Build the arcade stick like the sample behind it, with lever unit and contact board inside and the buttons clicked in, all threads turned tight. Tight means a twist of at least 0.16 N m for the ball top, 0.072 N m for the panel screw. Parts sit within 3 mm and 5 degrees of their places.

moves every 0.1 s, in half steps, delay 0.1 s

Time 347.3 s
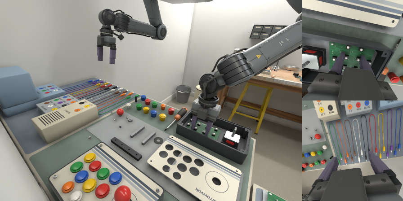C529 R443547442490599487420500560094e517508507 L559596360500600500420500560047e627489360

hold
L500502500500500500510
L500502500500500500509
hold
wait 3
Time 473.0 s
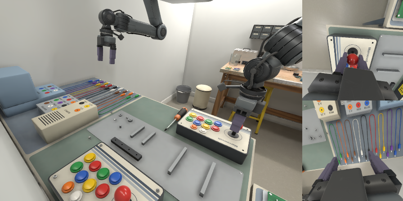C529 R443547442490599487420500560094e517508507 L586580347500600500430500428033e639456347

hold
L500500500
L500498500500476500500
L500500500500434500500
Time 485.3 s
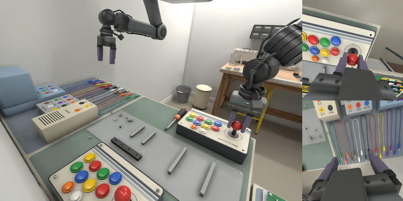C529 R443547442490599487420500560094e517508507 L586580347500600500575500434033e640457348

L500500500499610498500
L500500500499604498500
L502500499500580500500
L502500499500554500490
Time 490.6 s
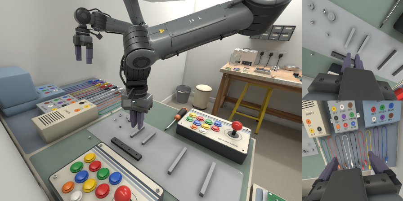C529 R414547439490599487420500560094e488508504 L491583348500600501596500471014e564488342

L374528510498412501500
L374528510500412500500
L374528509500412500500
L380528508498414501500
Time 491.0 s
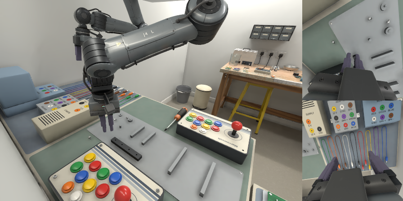C529 R414547439490599487420500560094e488508504 L463589350500600501593500537014e538495351

L404528508498430501500
L434526505498452501500
L469516499498476501500
L491504495498492501500
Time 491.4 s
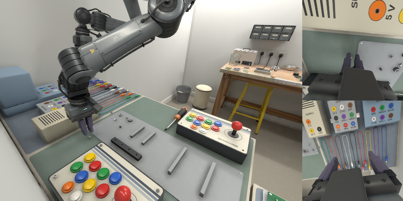C529 R414547439490599487420500560094e488508504 L445595352500600501566500575014e514493364

hold
hold
hold
L503516501500498500500
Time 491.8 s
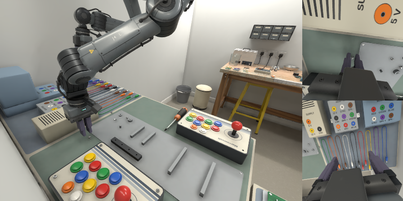C529 R414547439490599487420500560094e488508504 L444595352500600500565500576014e513492364

L504528500500494500500
L503526501
L500518500500498500500
L499510498
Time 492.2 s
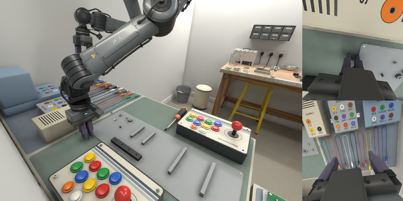C529 R414547439490599487420500560094e488508504 L445600352500600500563500578014e511492367

hold
hold
L500500500500500500486
L500500500
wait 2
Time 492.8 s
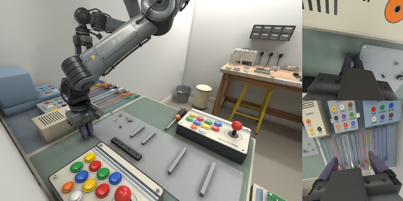C529 R414547439490599487420500560094e488508504 L445600352500600500563500578014e509492368

hold
hold
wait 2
L498474501
L500448500
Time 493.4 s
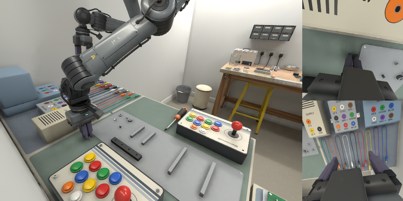C529 R414547439490599487420500560094e488508504 L445600351500600500563500578008e509492368

L501442497
L502450499
L498470501
L500492500
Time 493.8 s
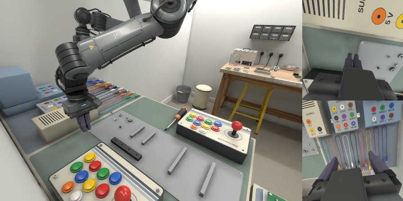C529 R414547439490599487420500560094e488508504 L445589352500600500563500578008e516493362

hold
hold
L500500500 B499501500
B492506500
B480514500
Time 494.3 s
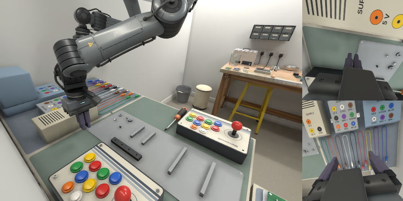C529 R414547439490599487420500560094e488508504 L445588352500600500563500578008e516493362

B468523500
B461527500
B462527499
B469522499
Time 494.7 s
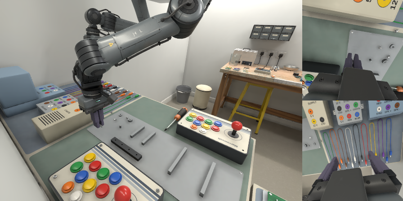C529 R429547444490599487420500560094e502508509 L460588356500600500563500578008e530493367

B482513500
hold
hold
hold
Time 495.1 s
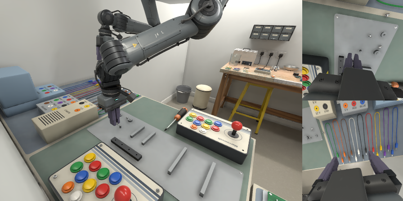C529 R440547447490599487420500560094e513508512 L471588360500600500563500578008e541493370

hold
hold
hold
hold
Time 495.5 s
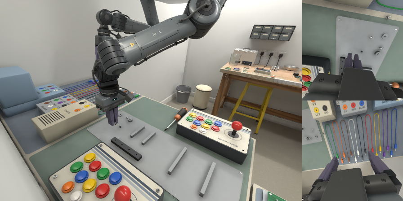C529 R439547447490599487420500560094e512508512 L469588359500600500563500578008e540493370

hold
L526490503504500505500
L555480505510500511500
L593486505514500516500
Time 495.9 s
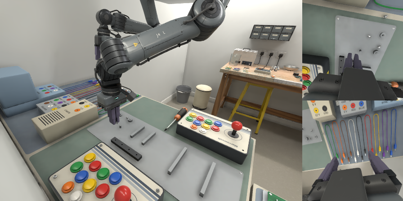C529 R438547447490599487420500560094e513508512 L473586360497600502563500578008e544494369

L613492509518500520500
L622494511519500522500
L622494511519500522500
L621494509520500524500
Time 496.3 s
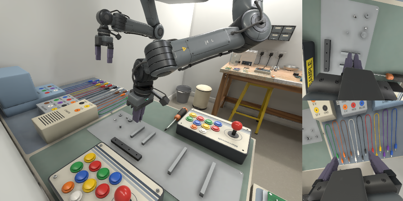C529 R439547447490599487420500560094e513508512 L497584362482597514563500578008e576501364

L620494510520500524500
L621494509519500522500
L615492510517500523500
L592494508514500520500
